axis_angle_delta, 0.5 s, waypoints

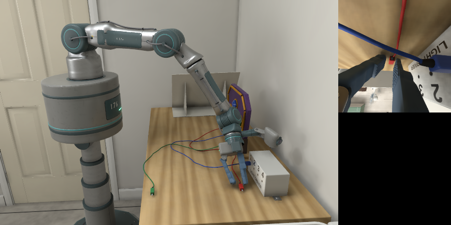R 749 -192 23, 27 -65 -71, 96 21 18, 23. Base. Camera 746 -1020 562, -28 90 -32, 96 29 -3

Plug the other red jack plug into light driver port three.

position: 0.0 0.0 -0.4
base: 0.0 0.0 0.0
